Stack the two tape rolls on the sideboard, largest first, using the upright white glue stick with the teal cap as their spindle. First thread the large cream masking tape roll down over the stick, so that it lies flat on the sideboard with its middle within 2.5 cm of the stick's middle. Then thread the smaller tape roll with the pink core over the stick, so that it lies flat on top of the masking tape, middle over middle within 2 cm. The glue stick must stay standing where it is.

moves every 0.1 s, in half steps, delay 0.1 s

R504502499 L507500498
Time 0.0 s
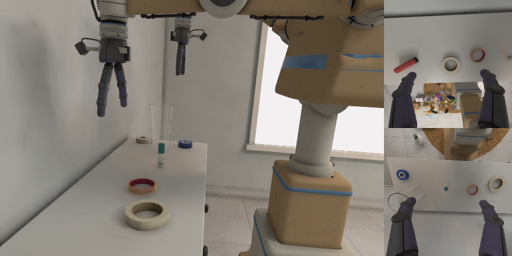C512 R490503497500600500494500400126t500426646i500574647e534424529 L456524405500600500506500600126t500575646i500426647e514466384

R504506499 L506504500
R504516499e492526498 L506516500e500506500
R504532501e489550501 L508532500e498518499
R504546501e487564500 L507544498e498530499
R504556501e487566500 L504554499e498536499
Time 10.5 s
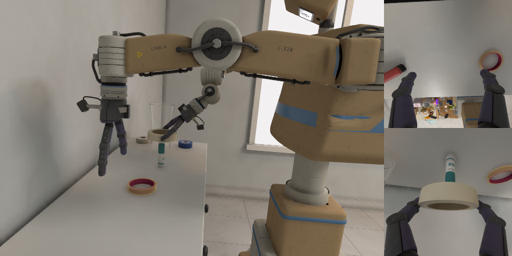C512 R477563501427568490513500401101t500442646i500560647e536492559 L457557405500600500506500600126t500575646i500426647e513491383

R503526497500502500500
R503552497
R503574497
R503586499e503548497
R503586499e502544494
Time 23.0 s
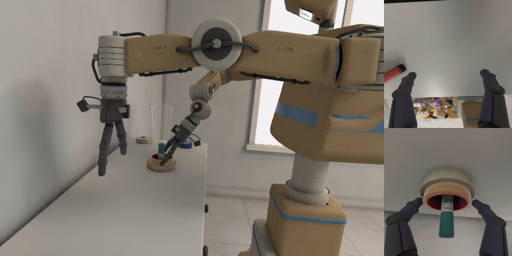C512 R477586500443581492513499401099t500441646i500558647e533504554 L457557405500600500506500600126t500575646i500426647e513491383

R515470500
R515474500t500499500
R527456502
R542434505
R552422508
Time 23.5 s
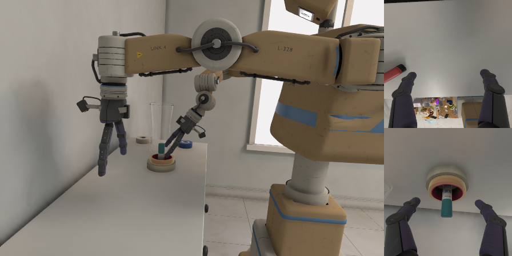C512 R481577501442581492513499401113t500435646i500564647e533500556 L457557405500600500506500600126t500575646i500426647e513491383

R555424506
R549436505e500428494
R539452504e503424490
R524472503
hold
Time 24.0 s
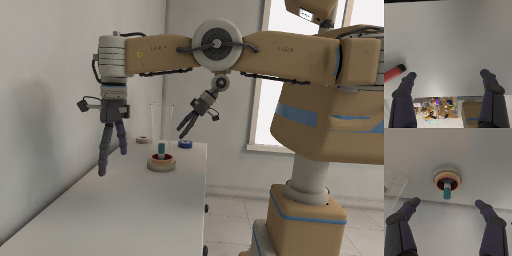C512 R493560502442581492513499401113t500435646i500564647e535484557 L457557405500600500506500600126t500575646i500426647e513491383

hold
hold
hold
hold
hold
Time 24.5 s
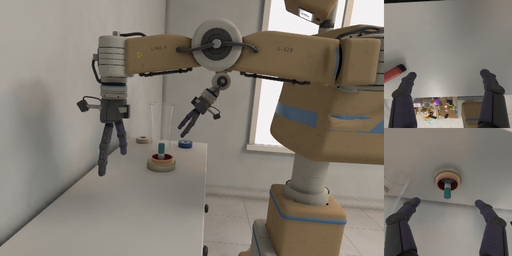C512 R494558503442581492513499401113t500435646i500564647e535482556 L457557405500600500506500600126t500575646i500426647e513491383

hold
hold
hold
hold
hold
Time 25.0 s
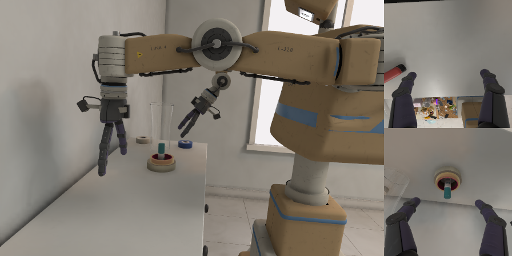C512 R494558502443581492513499401113t500435646i500564647e535482556 L457557405500600500506500600126t500575646i500426647e513491383

hold
hold
hold
hold
hold
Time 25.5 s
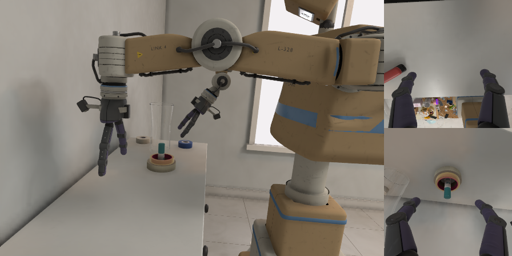C512 R494558502443581492513499401113t500435646i500564647e535482556 L457557405500600500506500600126t500575646i500426647e513491383

done
